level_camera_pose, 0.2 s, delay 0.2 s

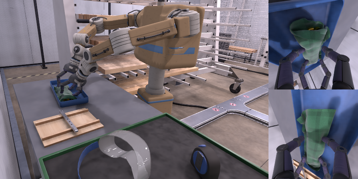R -405 421 1043, -36 88 -31, 76 47 44, 50, tips 0 -34 146, 0 33 147. L -353 424 953, -60 78 20, -76 -47 -45, 48, tips 0 33 146, 0 -32 146. Base. Camera 459, 2 37 93, 100 -5 0
R399605511464588469576547544050t500500500i500500500 L412606488440578520424453455048t500500500i500500500 B500500500

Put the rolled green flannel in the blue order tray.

R398605510464587468576548544049i500499500 L411606488440578519424452455049t500499500i500499500
